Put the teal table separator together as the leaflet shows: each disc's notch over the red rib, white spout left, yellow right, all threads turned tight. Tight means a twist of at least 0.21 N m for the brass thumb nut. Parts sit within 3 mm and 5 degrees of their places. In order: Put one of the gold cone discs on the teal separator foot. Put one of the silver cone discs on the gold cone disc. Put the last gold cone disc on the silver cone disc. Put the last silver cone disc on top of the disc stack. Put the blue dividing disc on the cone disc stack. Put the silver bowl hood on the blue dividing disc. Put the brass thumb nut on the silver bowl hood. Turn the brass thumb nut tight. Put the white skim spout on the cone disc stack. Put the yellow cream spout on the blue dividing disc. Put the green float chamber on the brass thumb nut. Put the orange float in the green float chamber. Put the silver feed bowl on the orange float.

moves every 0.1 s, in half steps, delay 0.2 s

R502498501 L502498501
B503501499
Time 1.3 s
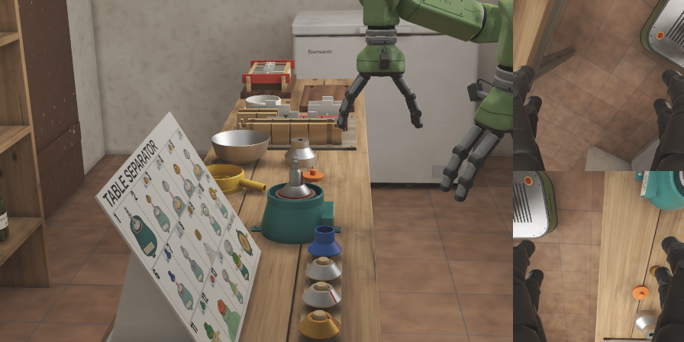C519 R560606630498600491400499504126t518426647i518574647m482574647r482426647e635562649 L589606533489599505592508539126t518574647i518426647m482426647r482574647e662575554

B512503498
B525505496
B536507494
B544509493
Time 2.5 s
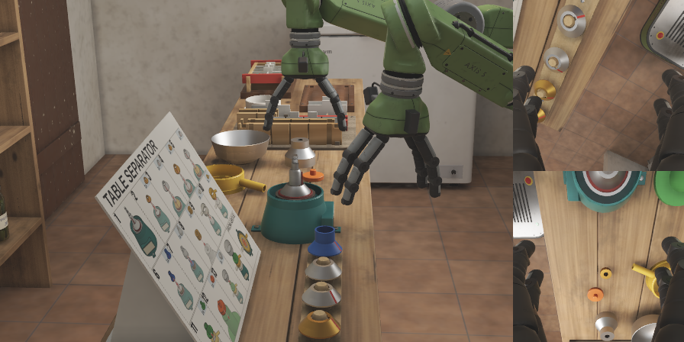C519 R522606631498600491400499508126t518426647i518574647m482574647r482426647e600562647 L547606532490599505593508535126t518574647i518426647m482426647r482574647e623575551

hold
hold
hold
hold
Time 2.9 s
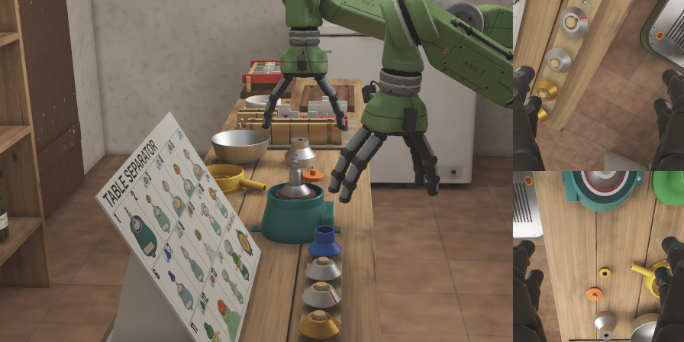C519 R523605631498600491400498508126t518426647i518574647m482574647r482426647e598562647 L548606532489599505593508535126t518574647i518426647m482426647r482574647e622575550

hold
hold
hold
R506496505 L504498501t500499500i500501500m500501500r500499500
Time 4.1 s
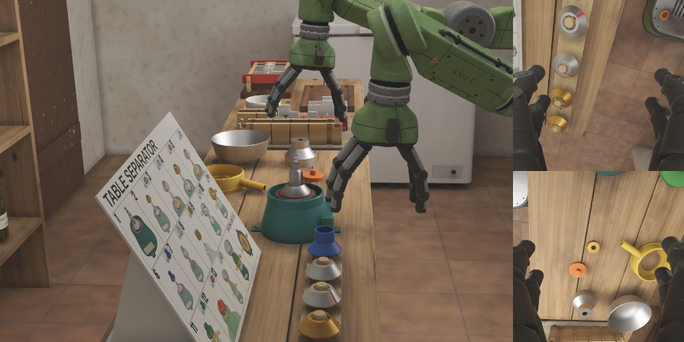C519 R525604650487599497402486485126t518426647i518574647m482574647r482426647e606564652 L544609528491600505599508508118t518568648i518434649m482434649r482566649e617575549

R519492587518468513500 L484514478497538500500i500503499m500503499r500497499
R519492587518470513500 L484514478496538502500t500495501i500507502m500507502r500493502
R517492583518472513500 L485512481494538501500t500499500i500501500m500501500r500499500
R517494576517474511500t500503500i500498500m500497500r500502500 L485512481496538499500t500498500i500504500m500504500r500496500
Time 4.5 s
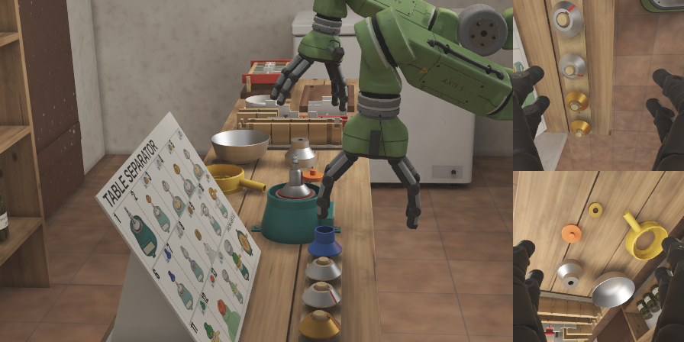C519 R528603668476597503411479461126t518426647i518574647m482574647r482426647e615567656 L540612523493600504598508480112t518564647i518436647m482436647r482564647e613575547

R514494558514482508500t500506502i500491503m500491503r500509503 L486512479497538500500t500498500i500502499m500502499r500498499
R509496537509488504500t500502500i500498500m500499500r500502500 L484514478497538500500t500497500i500503499m500503499r500497499
R504498518t500506502i500491503m500491503r500509503 L484514478496538502500t500497499i500503499m500503499r500497499
Rt500513503i500481504m500480504r500519504 L484514478494538501500t500497500i500504500m500504500r500496500
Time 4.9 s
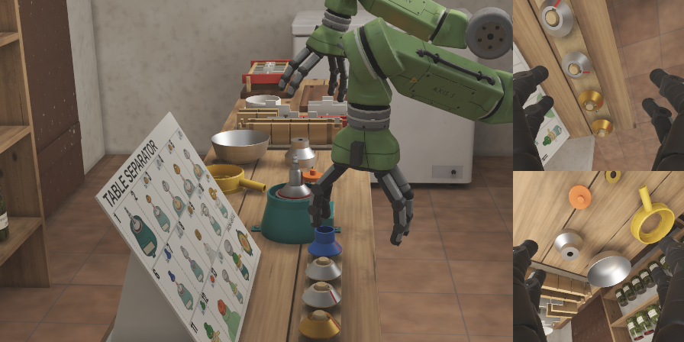C519 R530602683467594508420477444123t518430648i518569648m482569648r482431648e620569658 L536615519494600504588507454104t518561647i518440647m482440647r482560647e609574545

Rt500501500i500499500m500499500r500501500e482548504 L486514479496538499500t500497500i500504500m500504500r500496500
Rt500494498i500509497m500509497r500491497 L484512478496538499500t500497500i500505500m500505500r500495500
Rr500487496e484548505 L484512478497538500500t500497500
R503498500502500501500t500495498 L486512479497538500500t500497500i500504500m500504500r500496500
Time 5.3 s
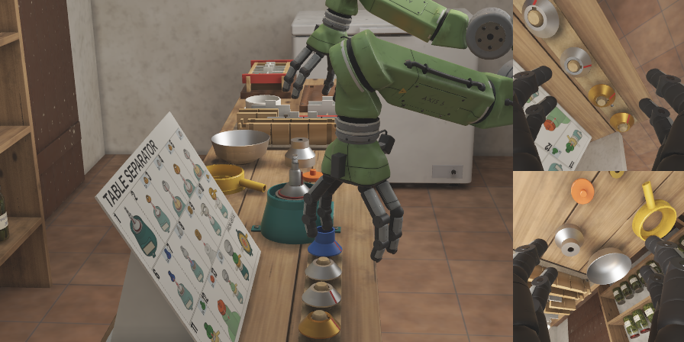C519 R530602684467594509421478443108t518436649i518560650m482560650r482440650e621569659 L533619514496600502572505431096t518557647i518445647m482445647r482555647e605573542

L486512479497538500500t500497500i500503500m500503500r500497500
Rm500501499 L484512478497538500500t500497500i500504500m500504500r500496500
L485514481498538499500t500496500e478486489
L485514481498538499500t500496500i500505500m500505500r500495500
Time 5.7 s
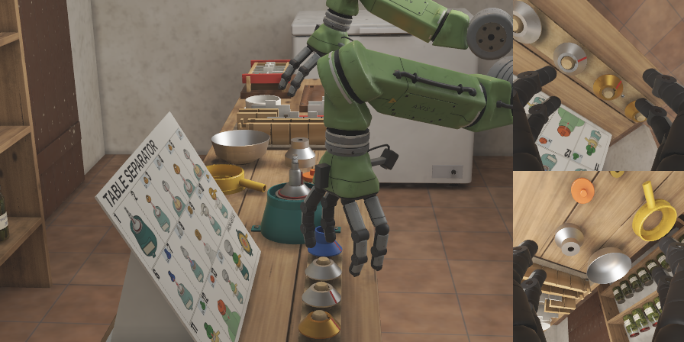C519 R530602684467594510421478443126t518429647i518571647m482571647r482430647e621569659 L529621510497600502550503413088t518553647i518449646m482449646r482551646e601572540

L484512478497538500500t500496500
L486514479497538500500t500497500i500505500m500505500r500495500
L484512478497538500500t500497500i500503500m500503500r500497500
L486512479498538499500t500497500i500504500m500504500r500496500
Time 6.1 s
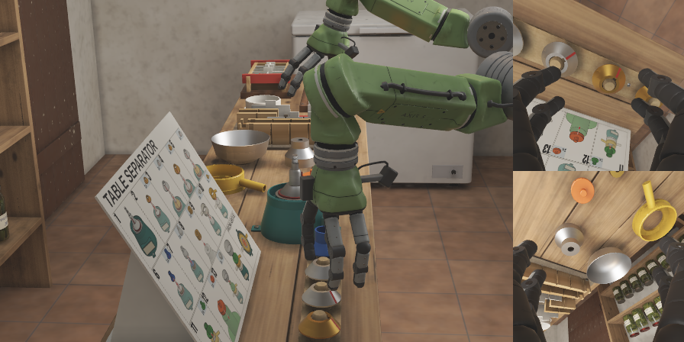C519 R530602684467594510421478443126t518429646i518571647m482571647r482429647e621569659 L525625505498600501524502403079t518548647i518454646m482454646r482546646e597570537

L486510482498534499500t500497500
L489508484497528500500t500496500i500504500m500504500r500496500
L493506490497520500500t500495500
L496502495498512499500t500498500i500503500m500503500r500497500
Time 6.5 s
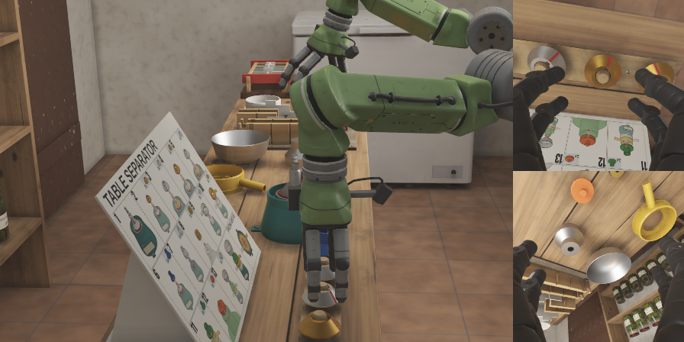C519 R530602684467594510421478443126t518429646i518571647m482571647r482429647e621569659 L522628501500600501498501400071t518545647i518458646m482458646r482542646e592568534

L500500497500506500500t500492500i500513499m500513499r500487499
Lt500498500i500501500m500501500r500499500
hold
hold
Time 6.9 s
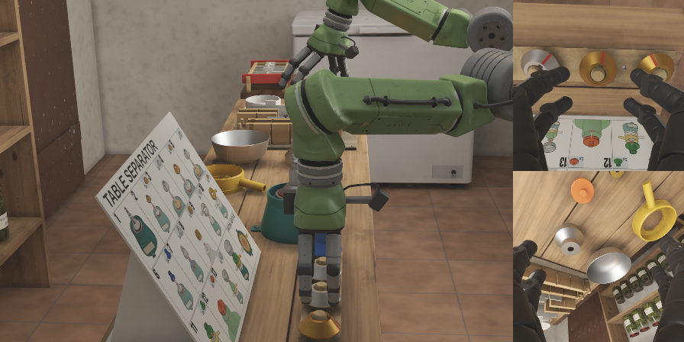C519 R530602684467594510421478443126t518429646i518571647m482571647r482429647e621569659 L521628499500600500489500401057t518538647i518465646m482465646r482535646e590568533

hold
hold
R504500501 L503496502
Re477550507
R503498502 L503496502
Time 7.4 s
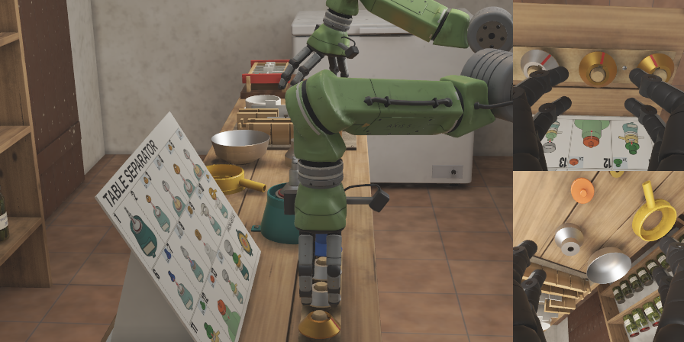C519 R530602684467594510421478443126t518429646i518571647m482571647r482429647e621569659 L521629499500600500490500401062t518539647i518461646m482461646r482539646e590568533

hold
hold
hold
L500514500
L499530502
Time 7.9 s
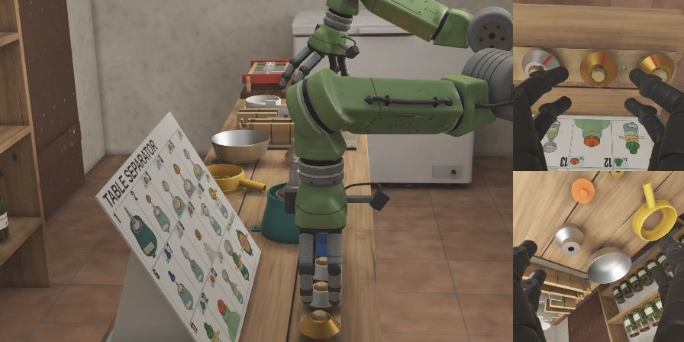C519 R530602684467594510421478443126t518429646i518571647m482571647r482429647e621569659 L521628499500600500490500401062t518539647i518461646m482461646r482539646e591568533

L499546502
L499552502
L502550501
L502538501
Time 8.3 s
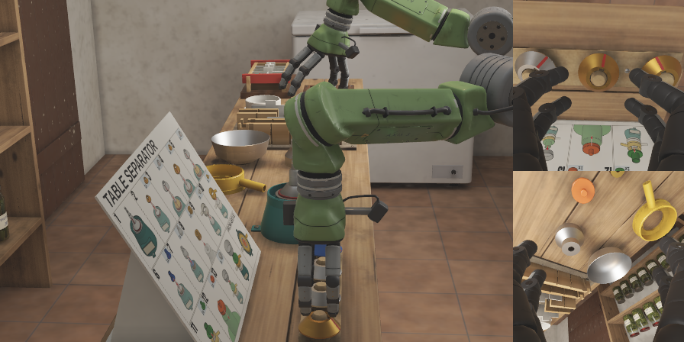C519 R530602684467594510421478443126t518429646i518571647m482571647r482429647e621569659 L521634499500600500490500401062t518539647i518461646m482461646r482539646e590570533

L502526501
L502516501
L502508501
hold
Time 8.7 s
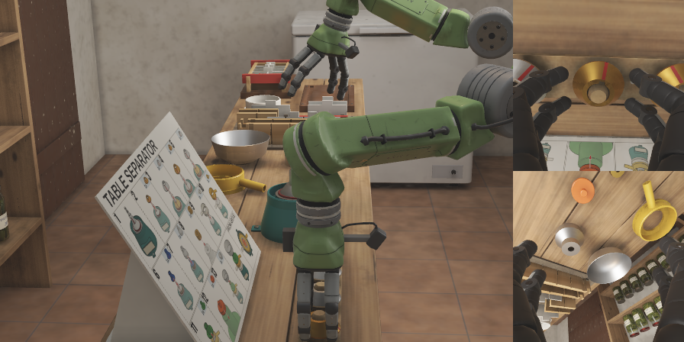C519 R530602684467594510421478443126t518429646i518571647m482571647r482429647e621569659 L520643499500600500490500401062t518539647i518461646m482461646r482539646e590574533

hold
Lt500497500i500503500m500503500r500497500
Lt500492500i500508500m500508500r500492500
Lt500488500i500512500m500512500r500488500
Lt500489500i500512500m500512500r500488500
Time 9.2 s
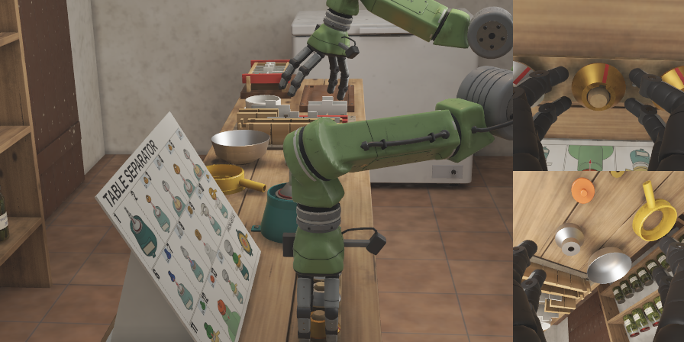C519 R530602684467594510421478443126t518429646i518571647m482571647r482429647e621569659 L520644499500600500490500401061t518539647i518461646m482461646r482539646e590574533

Lt500497499i500504499m500504499r500496499
Li500504499m500504499
Lr500498499
Li500503499
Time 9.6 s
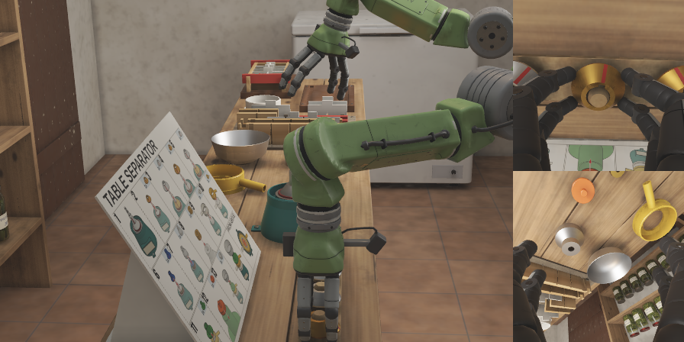C519 R530602684467594510421478443126t518429646i518571647m482571647r482429647e621569659 L520644499500600500490500401046t518531647i518469647m482468647r482531647e590574533

hold
hold
L502476501
L502454507
L501442528499498502500
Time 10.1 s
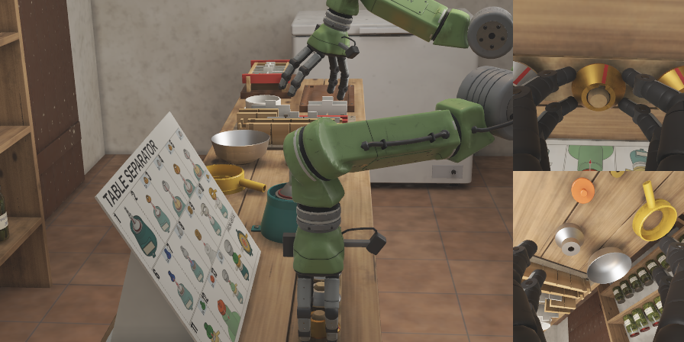C519 R530602684467594510421478443126t518429646i518571647m482571647r482429647e621569659 L520644499500600500490500401046t518531646i518469646m482469647r482531646e590574533

L501444558500496500500
L501452584500494500500
L499462597500492500500
Re497502500 L498468604501492498500e510492540
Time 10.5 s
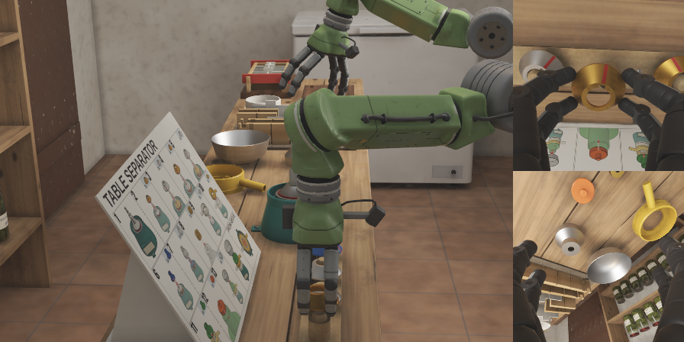C519 R530602684467594510421478443126t518429646i518571647m482571647r482429647e621569659 L520634505499600500491500400046t518531646i518469646m482469647r482531646e592572536

Re497504500 L498470604501492498500e507488538
L500470603501492498500
L501470604501492498500
L500468603501492498500
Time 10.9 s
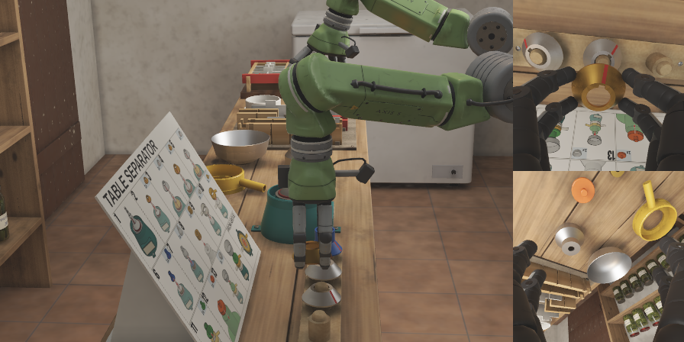C519 R530602684467594510421478443126t518429646i518571647m482571647r482429647e621569659 L519627526499600499497499400046t518531646i518469646m482469647r482531646e594571545

L500470603500494500500
L500470603502494501500
L498470604503492500500
L498468602503492500500
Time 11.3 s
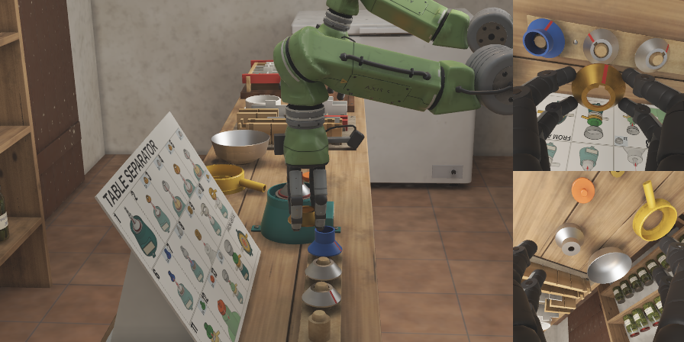C519 R530602684467594510421478443126t518429646i518571647m482571647r482429647e621569659 L519621548500600499502499400046t518531646i518469646m482469647r482531646e595570552

L500468603503492500500
L500468603500492500500
L500470603500492500500
L500470603502494501500
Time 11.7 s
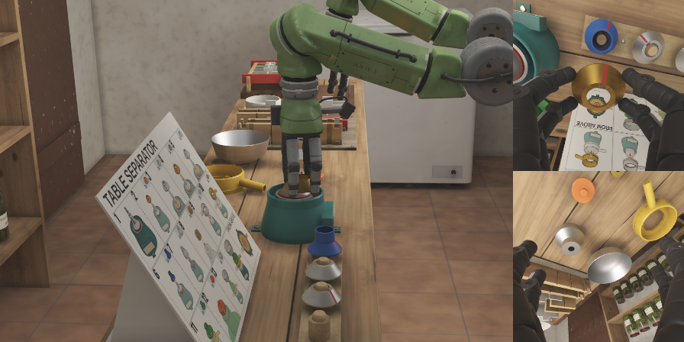C519 R530602684467594510421478443126t518429646i518571647m482571647r482429647e621569659 L518614570500600500508500400046t518531646i518469646m482469647r482531646e593568560

L501470601503494500500
L500474596503492500500
L500482586502494501500
L500502556500496500500
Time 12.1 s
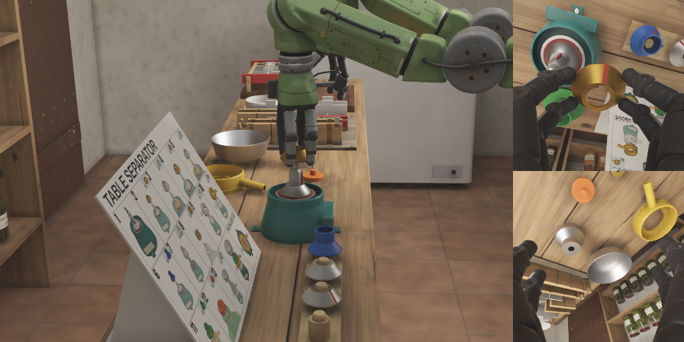C519 R530602684467594510421478443126t518429646i518571647m482571647r482429647e621569659 L517608591500600499513499401046t518531646i518469646m482469647r482531646e588564569

L502520527
L502518507
hold
L502498497502500501500
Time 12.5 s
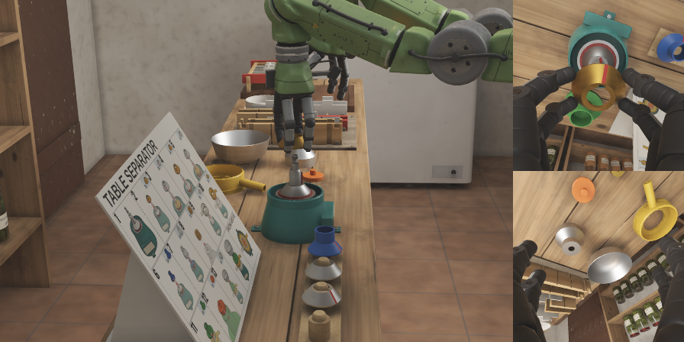C519 R530602684467594510421478443126t518429646i518571647m482571647r482429647e621569659 L516608605500600499517499401046t518531646i518469646m482469647r482531646e585564575

hold
L502500497
L501508496502502501500
L502518494
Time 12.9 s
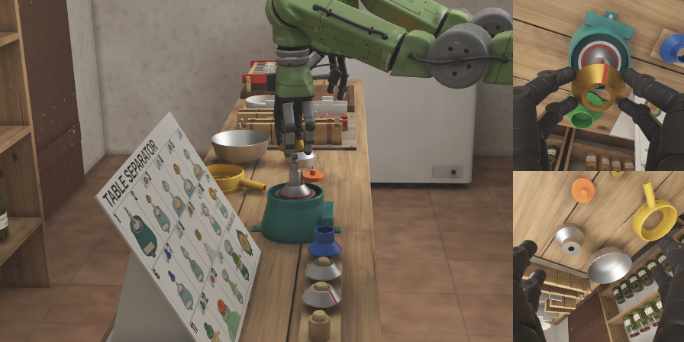C519 R530602684467594510421478443126t518429646i518571647m482571647r482429647e621569659 L517609605500600500517500401046t518531646i518469646m482469647r482531646e586565575

L504534495
L502546497
L501556498
L501558498
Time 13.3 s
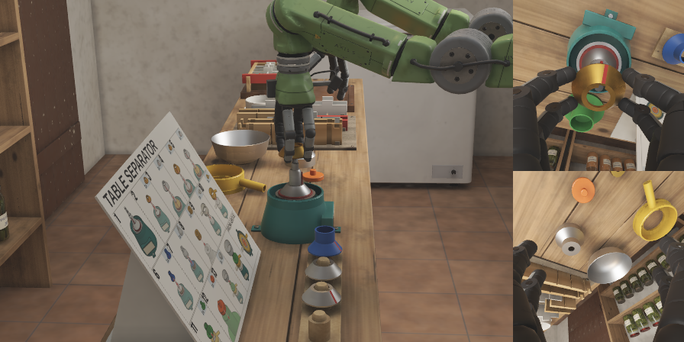C519 R530602684467594510421478443126t518429646i518571647m482571647r482429647e621569659 L517613604500600500516500401046t518531646i518469646m482469647r482531646e586567574

L503550500
L503538500
L501526498
L501520498t500498500i500502500m500503499
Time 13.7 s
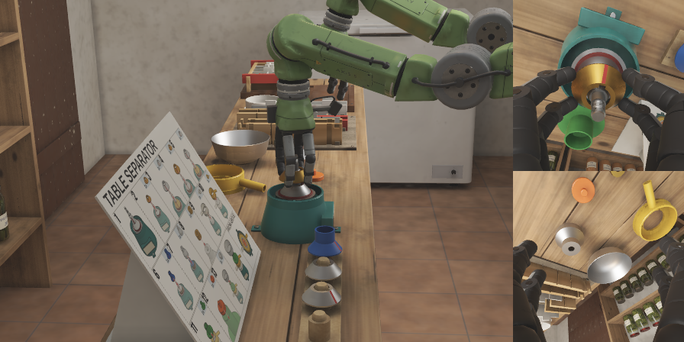C519 R530602684467594510421478443126t518429646i518571647m482571647r482429647e621569659 L517625604500600500516500401046t518531646i518469646m482469647r482531646e587574574

L501510498t500499500i500501500m500501500r500499500
Lt500501500i500499500m500499500r500501500
Li500499500m500499500r500502500
Lt500502500i500498500m500498500r500502500
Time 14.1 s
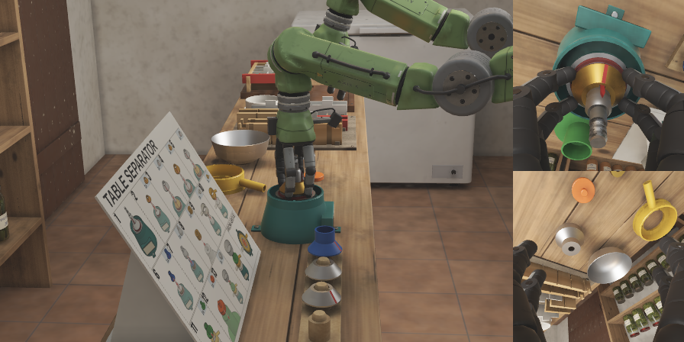C519 R530602684467594510421478443126t518429646i518571647m482571647r482429647e621569659 L517630604500600500516500401047t519532646i518469646m482469646r482531646e587576574

Lt500504500i500496500m500496500r500504500
Li500496500m500496500
Lr500503500
hold
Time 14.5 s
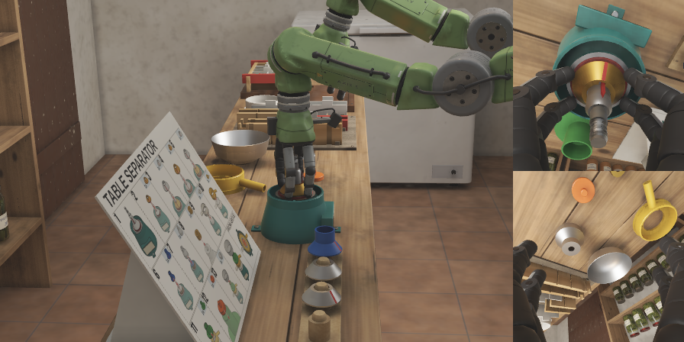C519 R530602684467594510421478443126t518429646i518571647m482571647r482429647e621569659 L516630604500600500516500401051t519534646i518467646m482467646r482533646e587576574

hold
hold
hold
L502500497
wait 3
L501476498
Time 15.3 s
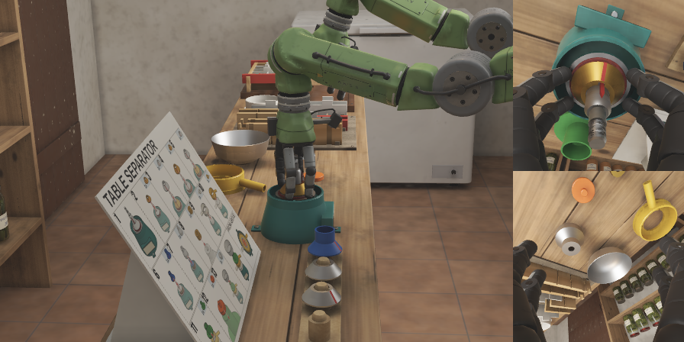C519 R530602684467594510421478443126t518429646i518571647m482571647r482429647e621569659 L517630604500600500516500401056t519536646i518464646m482464646r482536646e588576574

L502450497500502500500
L503422492
L505406484500502500500
L506406459500504500500
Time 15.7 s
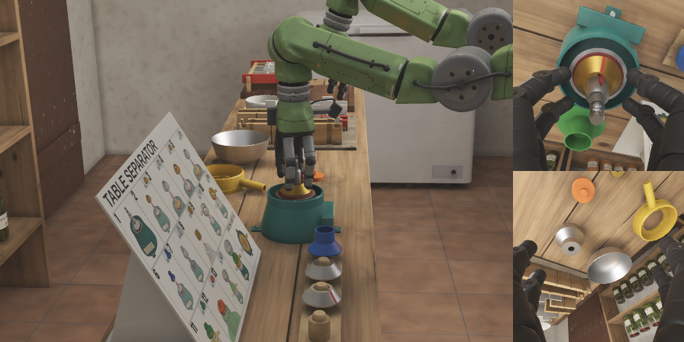C519 R530602684467594510421478443126t518429646i518571647m482571647r482429647e621569659 L517623604500600500515501401056t519536646i518464646m482464646r482536646e587574574

L510422434498508499500
L513456410498512499500
L513488394498512499500
L515516388498512499500
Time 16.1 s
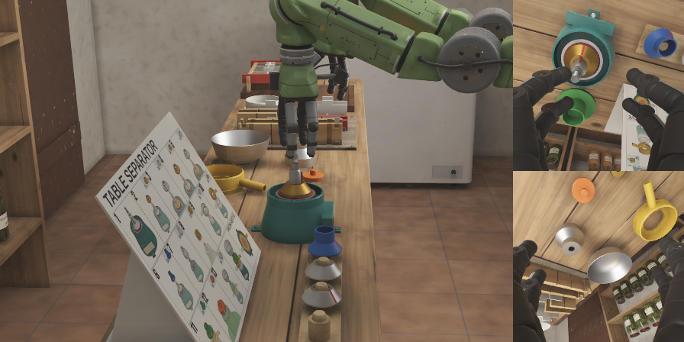C519 R530602684467594509421478443126t518429646i518571647m482571647r482429647e621569659 L518606594499600500511501401056t519536646i518464646m482464646r482536646e588566570

L516526389498514499500
L515532391498514499500
L516532394498514499500
L514534395498514499500
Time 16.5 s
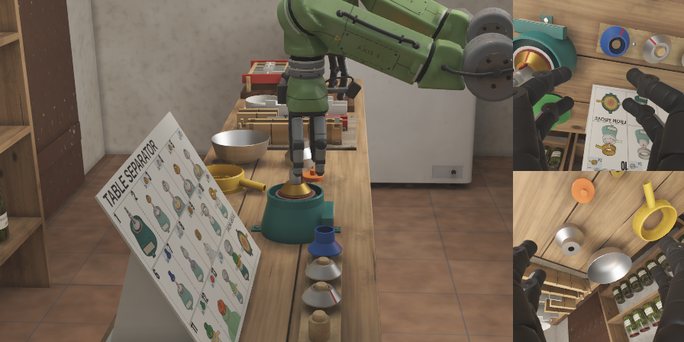C519 R530602684467594510421478443126t518429646i518571647m482571647r482429647e621569659 L521609571499600501501501400056t519536646i518464646m482464646r482536646e594567561

L514538400500512500500t500502500i500498500m500498500r500502500
L511554416499510502500
L512566438497508500500t500503500i500497500m500497500r500503500
L507560468
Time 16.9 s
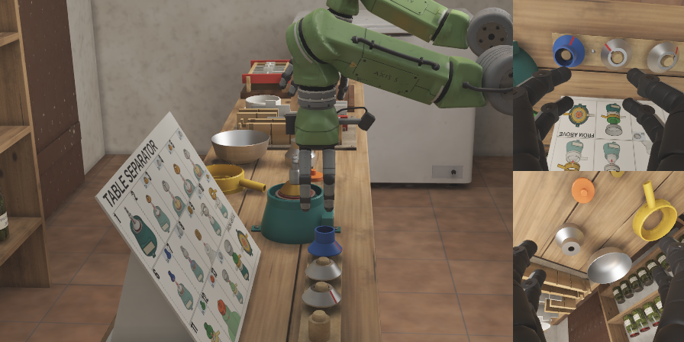C519 R530602684467594510421478443126t518429646i518571647m482571647r482429647e621569659 L524617550500600501492501400058t519537646i518463646m482463646r482537646e599571553

L504544488
L501522498
hold
L502498501
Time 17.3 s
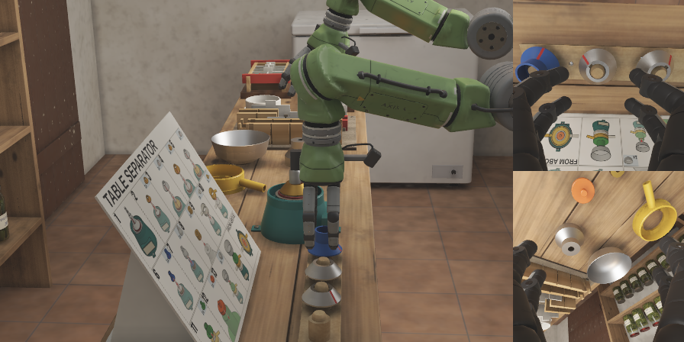C519 R530602684467594510421478443126t518429646i518571647m482571647r482429647e621569659 L525629544500600500489500401062t519539646i518461646m482461646r482539646e601577551

hold
hold
hold
L503522502
L504546501
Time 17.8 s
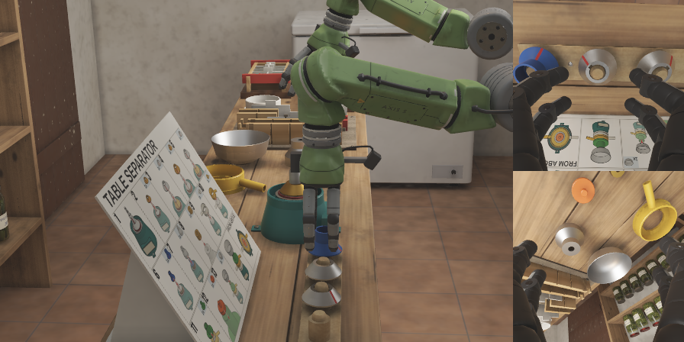C519 R530602684467594510421478443126t518429646i518571647m482571647r482429647e621569659 L525629544500600500489500401062t519539646i518461646m482461646r482539646e601577551

L504562501
L501560498
L502548501
L502530501
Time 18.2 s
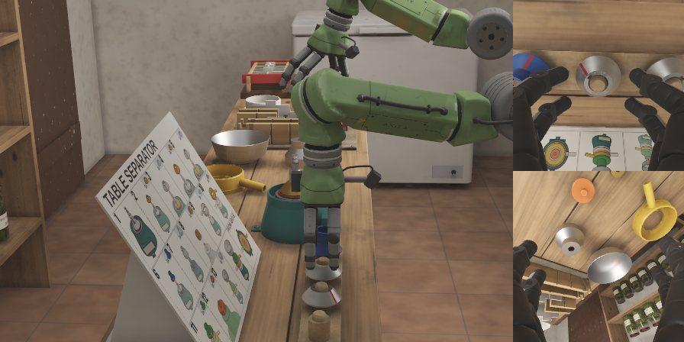C519 R530602684467594510421478443126t518429646i518571647m482571647r482429647e621569659 L525639544500600500489500401062t519539646i518461646m482461646r482539646e602581551

L503512500502500501500
L503502500
hold
Lt500497500i500503500m500503500r500497500
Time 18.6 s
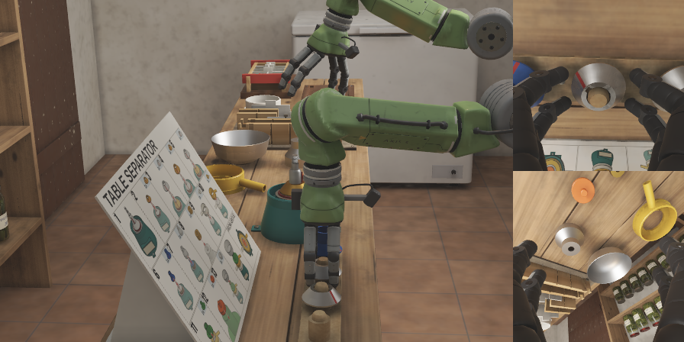C519 R530602684467594510421478443126t518429646i518571647m482571647r482429647e621569659 L525644544500600500489500401062t519539646i518461646m482461646r482539646e602584551

Lt500492500i500508500m500508500r500492500
Lt500488500i500512500m500512500r500488500
Lt500488500i500512500m500512500r500488500
Lt500498500i500504500m500504500r500496500
Lt500499499i500503499m500504499r500497499
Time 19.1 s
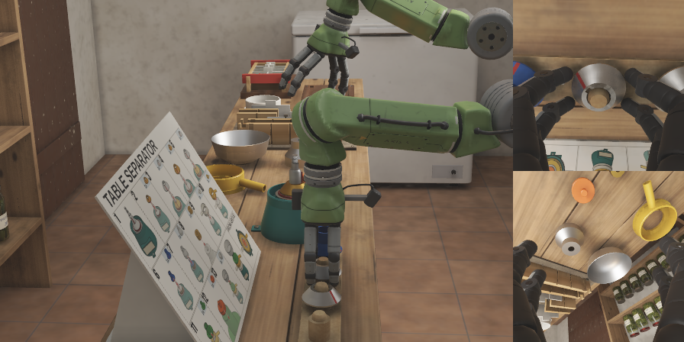C519 R530602684467594510421478443126t518429646i518571647m482571647r482429647e621569659 L525644544500600500489500401049t519532646i518468646m482467647r482533646e602584551

hold
Lr500497499
Lm500503499
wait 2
L503478500
L502456504
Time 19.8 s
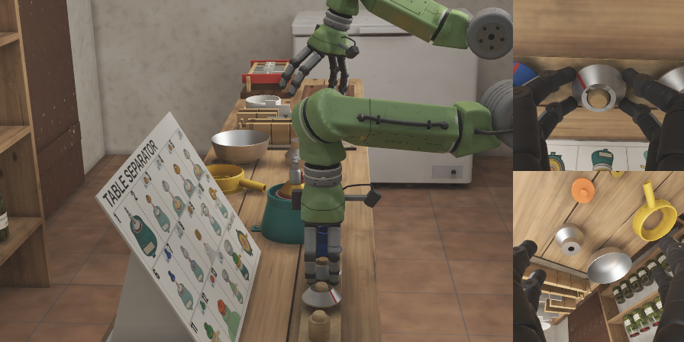C519 R530602684467594510421478443126t518429646i518571647m482571647r482429647e621569659 L525644544500600500489500401046t519531646i518470646m482469646r482531646e602584551

L506440522500508500500
L514436548500520500500
L518440569500528500500
L521450584498532499500
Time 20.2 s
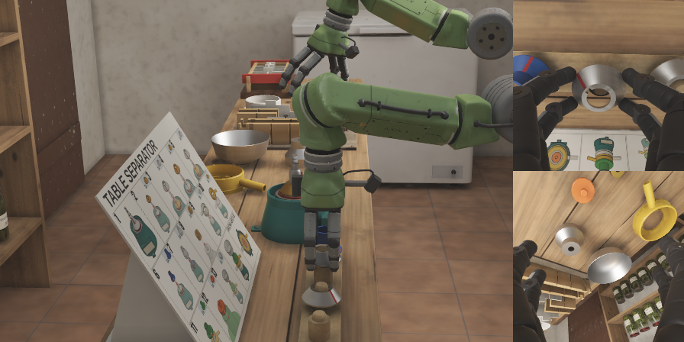C519 R530602684467594510421478443126t518429646i518571647m482571647r482429647e621569659 L526637546500600500487500401046t519531646i518470646m482469646r482531646e602581552

L519456590500536497500
L514456591501536498500
L503456588503536500500
L496456585501536498500
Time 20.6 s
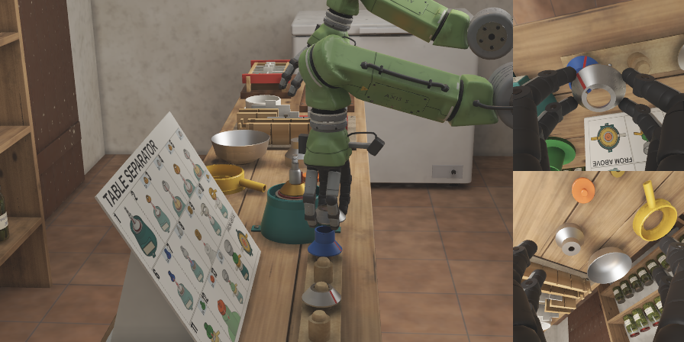C519 R531602684467594510421478443126t518429646i518571647m482571647r482429647e621569659 L529626562500600499465499406046t519531646i518469646m482469646r482531646e605577556

L486456585501536498500
L479454584502536501500
L470454583502536501500
L464456581502536501500
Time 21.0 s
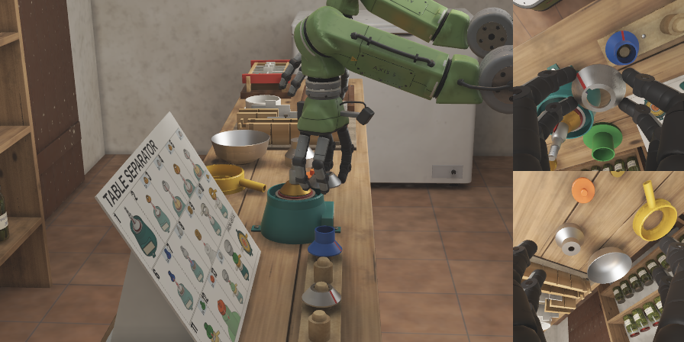C519 R530602684467594510421478443126t518429646i518571647m482571647r482429647e621569659 L528617581501600500442500418046t519531646i518469646m482469646r482531646e600571562

L462460577502534501500
L466472567502530501500
L477494543502520501500
L490516520
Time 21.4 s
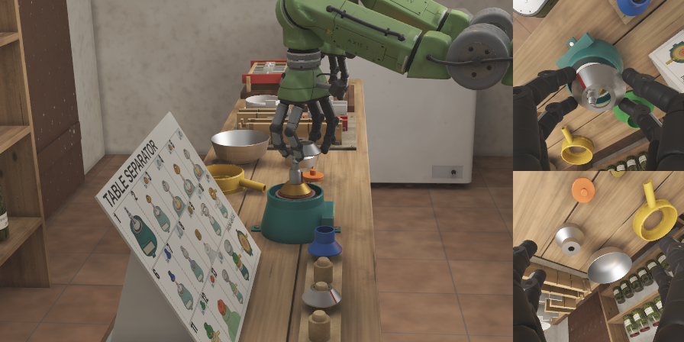C519 R530602684467594510421478443126t518429646i518571647m482571647r482429647e621569659 L520608598500600500423500436046t519531646i518469646m482469646r482531646e590563571

L499518504502502501500
hold
hold
hold
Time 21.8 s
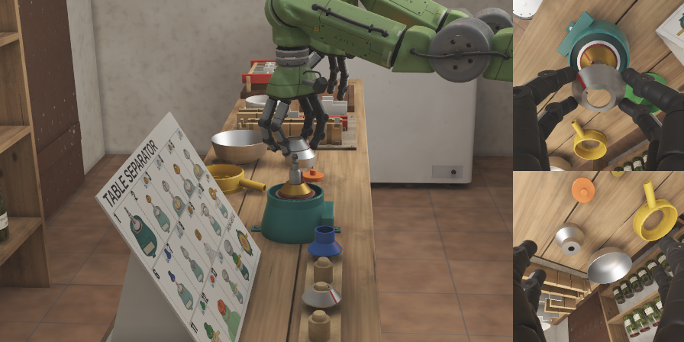C519 R530602684467594510421478443126t518429646i518571647m482571647r482429647e621569659 L517609604501600500417500444046t519531646i518469646m482469646r482531646e586562574

L502512497
L502526497
L502542497
L501550498
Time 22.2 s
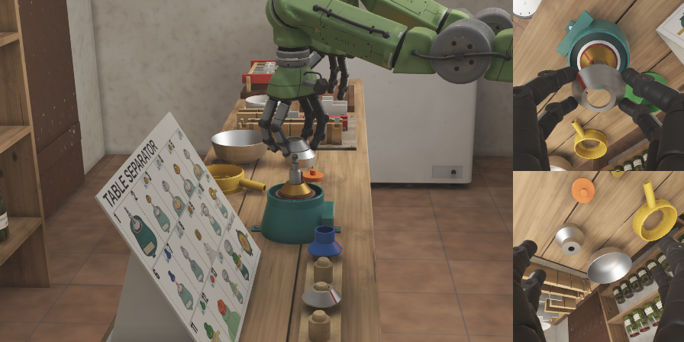C519 R530602684467594510421478443126t518429646i518571647m482571647r482429647e621569659 L517610604500600501417500444046t519531646i518469646m482469646r482531646e586563574

L502556497
L503552500
L503544500
L503532500
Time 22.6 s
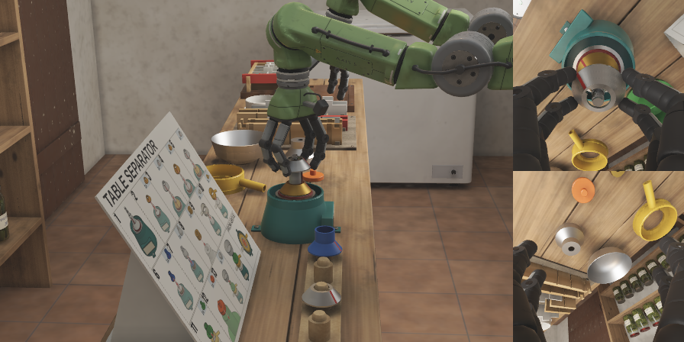C519 R530602684467594510421478443126t518429646i518571647m482571647r482429647e621569659 L517620604500600500417500444046t519531646i518470646m482469646r482531646e587568574

L501524498
L501518498500500500500t500499500i500502500m500502500r500498500
Li500501500m500501500r500499500
L501502498t500501500i500499500m500499500r500501500
